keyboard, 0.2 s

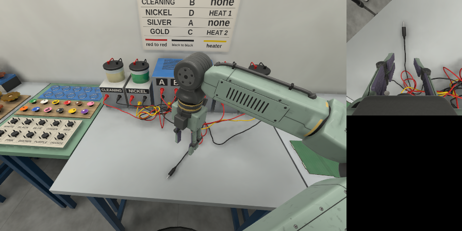R 40 409 331, -2 100 -2, -78 0 63, 48. Base. Camera 1300, 0 66 75, 100 0 0

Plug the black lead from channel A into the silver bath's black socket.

> a11 f13 s10 q2
